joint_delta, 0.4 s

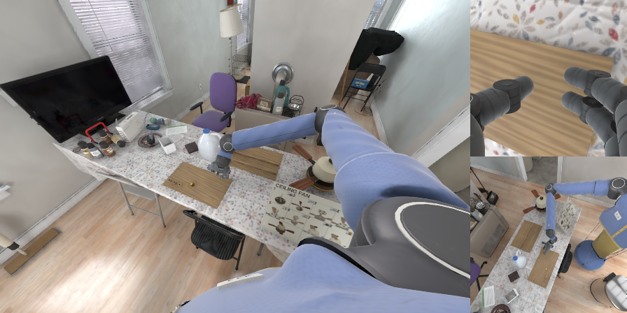R joints 72 43 -100 108 -55 -42 -87, 766 -186 882, 45 2 -89, -56 -77 -30, 32, tips 0 -28 176, 15 26 178, -15 26 178. Torso joints 881. Base. Head -23 46. Camera 131 -39 1698, 64 -27 -72, -39 -92 0

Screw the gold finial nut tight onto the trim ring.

R525361505348396659476501t500500500i500501500m500501500 B500500500 E501500
